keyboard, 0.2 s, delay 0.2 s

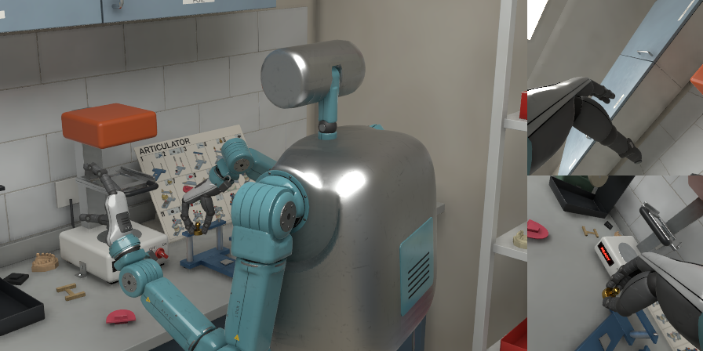R -171 684 1768, 1 100 0, -94 0 33, 14, tips 15 32 124, 24 62 126, 6 61 125. L -376 499 1504, -80 -23 56, -24 97 5, 96, tips 15 12 123, 21 -106 124, 4 -106 125. Base. Camera 1735, 0 29 96, 100 1 0

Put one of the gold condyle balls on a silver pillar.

R> a1 w4 q3 x14
